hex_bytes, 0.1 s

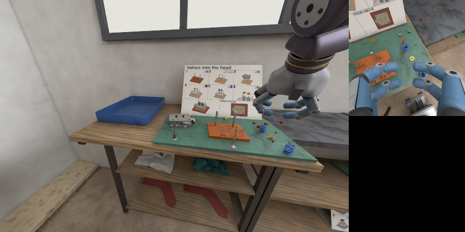R 302 123 321, 31 83 46, 84 -2 -54, 26, tips 18 -23 131, 18 19 131, -18 19 131, -18 -19 131. Base. Camera 261, 0 40 92, 100 0 0

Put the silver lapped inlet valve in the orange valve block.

79370F7EE84780F7ABD4A8008197FF800800800800800800800800800800800800
